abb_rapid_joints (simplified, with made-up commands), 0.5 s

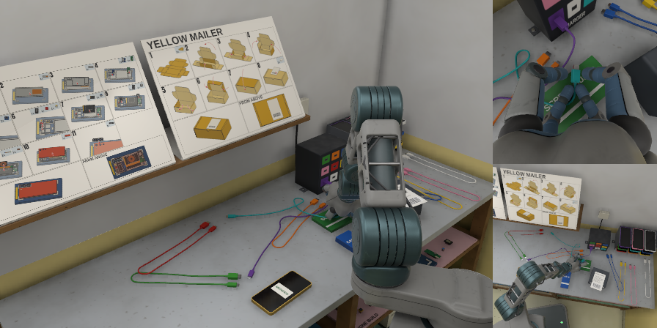R joints -13 72 37 123 1 -23 136, 473 -395 32, 34 -60 -73, -87 10 -49, 25, tips 0 -30 158, 31 0 158, 0 14 157, -16 0 156. Torso joints 578. Base. Camera 37 814 854, 48 -74 -47, -85 -53 -1
MoveAbsJ [-12.6,71.8,37.0,122.5,1.0,-23.0,136.3], v10, fine, tool0;
g_MoveTo 25.2;
Set_thumb [0.0,-30.3,157.6];
Set_index [30.6,0.0,157.9];
Set_middle [0.0,13.9,156.7];
Set_ring [-15.6,0.0,155.7];
Set_torso [578.3];
Set_base [0.0,0.0,0.0];

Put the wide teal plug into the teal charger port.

MoveAbsJ [-11.5,71.0,39.0,120.7,0.3,-23.4,135.6], v20, fine, tool0;
g_MoveTo 32.3;
Set_thumb [0.0,-30.4,157.6];
Set_index [30.8,0.0,157.8];
Set_middle [0.0,20.8,159.9];
Set_ring [-6.4,0.0,156.2];
Set_base [0.1,0.0,0.0];
